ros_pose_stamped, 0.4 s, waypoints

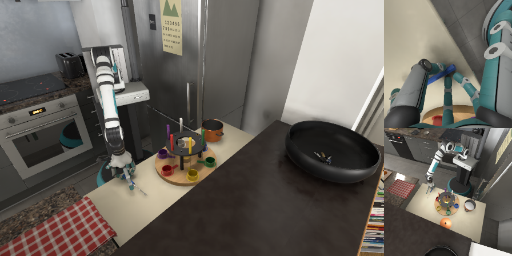R 674 -105 20, 4 2 -100, -34 94 1, 23, tips 0 -20 146, 111 -36 131, 12 17 146, -11 15 147, -113 -36 129. Base. Camera 1500 -165 809, -73 40 -55, 47 88 0
pose: {position: {x: 0.6739, y: -0.1047, z: 0.0198}, orientation: {x: -0.172, y: 0.985, z: 0.007, w: 0.024}}
gripper: {position: 0.0233}
thumb: {thumb_x: 0.0000, thumb_y: -0.0198, thumb_z: 0.1460}
index: {index_x: 0.1113, index_y: -0.0364, index_z: 0.1306}
middle: {middle_x: 0.0117, middle_y: 0.0168, middle_z: 0.1464}
ring: {ring_x: -0.0108, ring_y: 0.0152, ring_z: 0.1466}
little: {little_x: -0.1128, little_y: -0.0364, little_z: 0.1291}
base: {forward: 0.0000, left: 0.0000, turn_left: 0.000}

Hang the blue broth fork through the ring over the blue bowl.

pose: {position: {x: 0.6739, y: -0.1048, z: 0.0147}, orientation: {x: -0.172, y: 0.985, z: 0.007, w: 0.024}}
gripper: {position: 0.0097}
thumb: {thumb_x: 0.0000, thumb_y: -0.0125, thumb_z: 0.1468}
index: {index_x: 0.1130, index_y: -0.0370, index_z: 0.1284}
middle: {middle_x: 0.0078, middle_y: 0.0106, middle_z: 0.1465}
ring: {ring_x: -0.0063, ring_y: 0.0091, ring_z: 0.1468}
little: {little_x: -0.1131, little_y: -0.0363, little_z: 0.1288}
base: {forward: -0.0003, left: 0.0004, turn_left: 0.000}
